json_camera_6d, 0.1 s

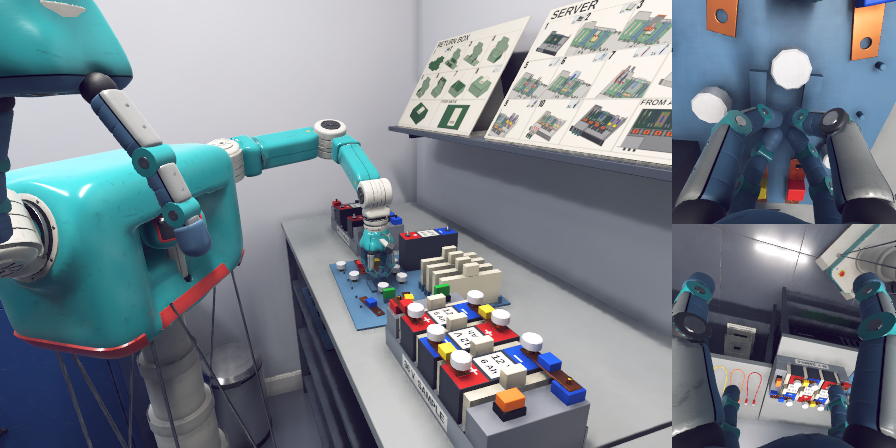R -145 4 220, 6 94 33, 27 -33 90, 126, tips 0 -73 123, 72 0 123, 0 72 123, -72 0 123. L 108 129 975, 8 94 33, -50 32 -81, 10, tips 0 12 123, 11 0 123, 0 -11 123, -12 0 123. Base. Camera 1341, -7 -94 -32
{"right": {"position": [-0.145, 0.004, 0.220], "rotation": [-0.961, -0.033, 0.274, 0.269, -0.332, 0.904], "gripper": 0.126, "thumb": [0.000, -0.073, 0.123], "index": [0.072, 0.000, 0.123], "middle": [0.000, 0.072, 0.123], "ring": [-0.072, 0.000, 0.123]}, "left": {"position": [0.108, 0.129, 0.975], "rotation": [0.865, 0.099, -0.491, -0.495, 0.319, -0.808], "gripper": 0.010, "thumb": [0.000, 0.012, 0.123], "index": [0.011, 0.000, 0.123], "middle": [0.000, -0.011, 0.123], "ring": [-0.012, 0.000, 0.123]}, "base": [0.000, 0.000, 0.000]}

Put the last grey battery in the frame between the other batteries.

{"right": {"position": [-0.145, 0.004, 0.220], "rotation": [-0.961, -0.033, 0.274, 0.269, -0.332, 0.904], "gripper": 0.126, "thumb": [0.000, -0.073, 0.123], "index": [0.072, 0.000, 0.123], "middle": [0.000, 0.072, 0.123], "ring": [-0.072, 0.000, 0.123]}, "left": {"position": [0.113, 0.102, 0.970], "rotation": [0.865, 0.100, -0.492, -0.496, 0.319, -0.808], "gripper": 0.052, "thumb": [0.000, 0.036, 0.123], "index": [0.037, 0.000, 0.123], "middle": [0.000, -0.037, 0.123], "ring": [-0.036, 0.000, 0.123]}, "base": [0.000, 0.000, 0.000]}
